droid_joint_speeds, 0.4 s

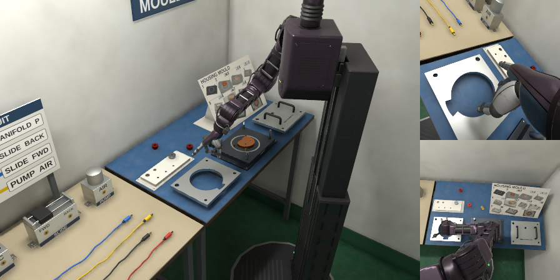R joints 16 33 -62 110 9 -71 76, 349 -44 143, -21 21 -96, 97 -8 -23, 45, tips 13 17 105, 22 121 81, 5 28 69, -14 121 83, -15 27 61. Torso joints 936. Base. Camera 238 1174 1070, 8 -82 -57, -100 -10 0

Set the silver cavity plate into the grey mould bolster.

[0.16, -0.32, -0.24, -0.66, 0.00, 0.11, -0.41, 0.44, 0.000, 0.000, 0.000, 0.000, 0.000, 0.000, 0.000, 0.000, 0.000, 0.000, 0.000, 0.000, 0.000, 0.000, 0.000, 0.000, 0.000, 0.000, 0.000]
